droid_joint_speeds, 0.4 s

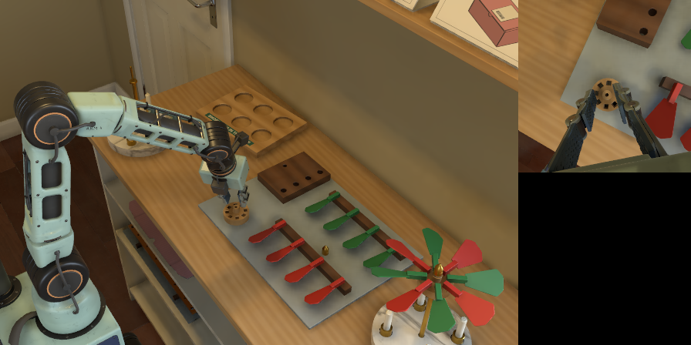R joints 1 5 -5 121 26 41 -63, 478 35 935, 29 25 -92, 64 -77 -1, 32. Torso joints 242. Base. Camera -91 -937 2019, 41 62 -67, 83 -56 -2

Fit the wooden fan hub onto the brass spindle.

[0.01, 0.05, 0.01, 0.04, 0.03, -0.09, -0.05, 0.77, 0.000, 0.000, 0.000, 0.000]
